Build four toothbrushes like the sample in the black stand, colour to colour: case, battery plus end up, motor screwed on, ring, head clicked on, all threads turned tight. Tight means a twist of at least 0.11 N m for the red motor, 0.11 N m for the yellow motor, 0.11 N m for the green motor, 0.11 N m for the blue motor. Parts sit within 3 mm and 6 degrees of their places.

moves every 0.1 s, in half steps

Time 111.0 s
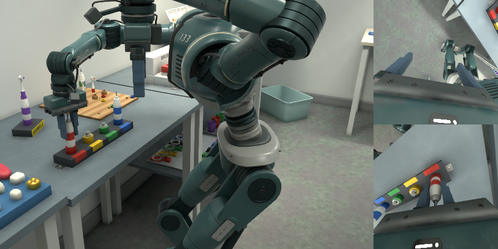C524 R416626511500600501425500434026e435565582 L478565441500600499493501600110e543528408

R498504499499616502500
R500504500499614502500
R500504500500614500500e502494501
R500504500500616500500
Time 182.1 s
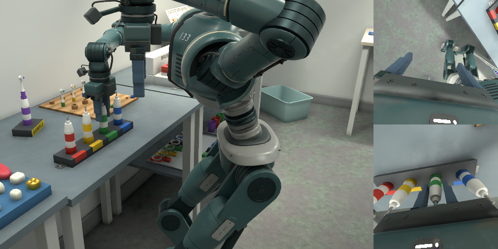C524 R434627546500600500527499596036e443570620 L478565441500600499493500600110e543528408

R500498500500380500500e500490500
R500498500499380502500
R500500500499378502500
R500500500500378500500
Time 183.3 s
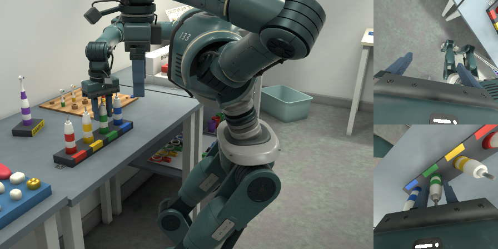C524 R435627546500600500432500426036e443567621 L478565441500600499493501600110e543527408

R500500500500382500500
R500500500500392500500e500494500
R500500500500416500484
R500500500500482500500
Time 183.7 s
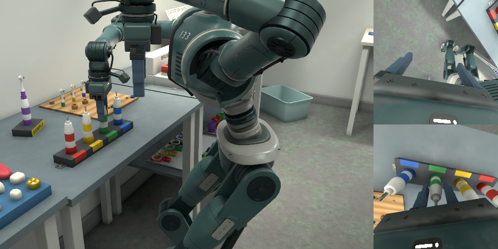C524 R434627546500600500503500400034e443566621 L478565441500600499493501600110e543527407

R500502500500552500500
R500500500500596500500
R500500500500614500500e500502500
R500502500500620500500
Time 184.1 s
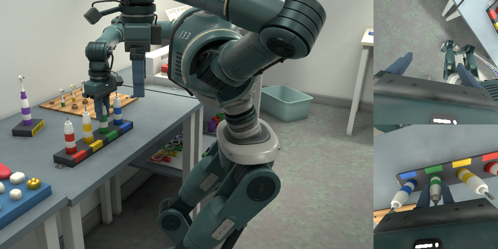C524 R435627546500600500447500415025e443567621 L478565441500600499493500600110e543527407

R500502500500620500500
R500502500500620500500e500500503
R500502500500620500500
R500502500500620500500
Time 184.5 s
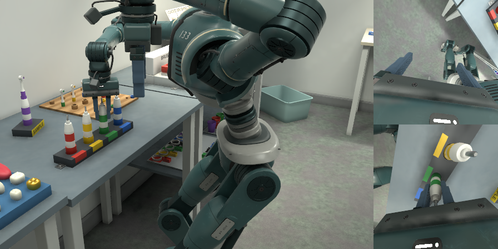C524 R435627546500600500401500487025e443567620 L478565441500600500493500600110e543527407

R500502500500620500500
R500502500500620500500
R500502500500620500500e500502503
R500502500500622500500
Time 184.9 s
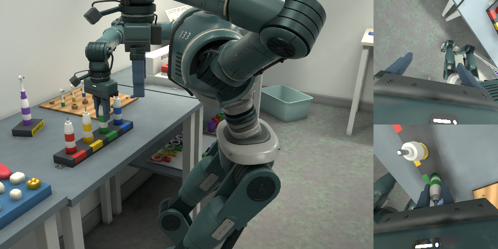C524 R434627546500600500427500569025e443569620 L478565441500600499493500600110e543527407

R500502500500622500500
R500502500500620500500
R500502500500620500500e500500503
R500502500500620500500
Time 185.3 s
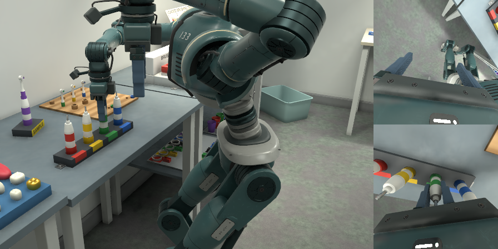C524 R434627546500600500508500600025e443570620 L478565441500600499493500600110e543527408

R500502500500620500500
R500502500500620500500
R500502500500618500500
R500502500500608500500
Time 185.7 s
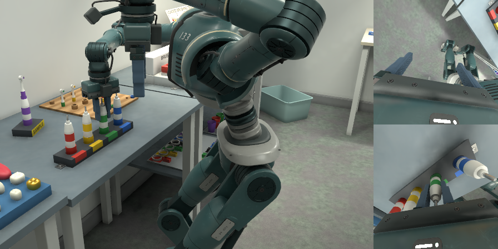C524 R434627546500600500582500557025e443571620 L478565441500600499493500600110e543527408

R500502500500590500500
R500502500500554500500
R500502500500520500500
hold
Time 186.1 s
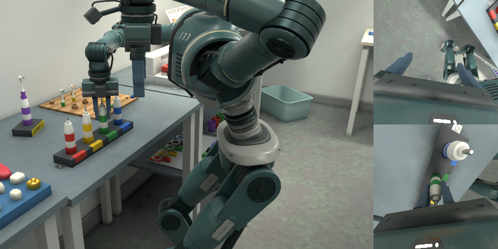C524 R434627546500600500598500517025e443572621 L478565441500600499493501600110e543527408

hold
R500502500500468500510
R500502500500436500500e498488499
R500500500500414500500
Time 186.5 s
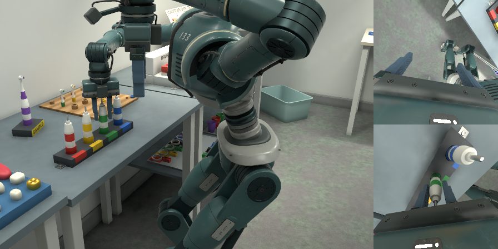C524 R435627546500600500595500532032e443571621 L478565441500600499493501600110e543528408

R500498500500402500500
R500500500500398500500
R500500500500398500500
R500498500500398500500
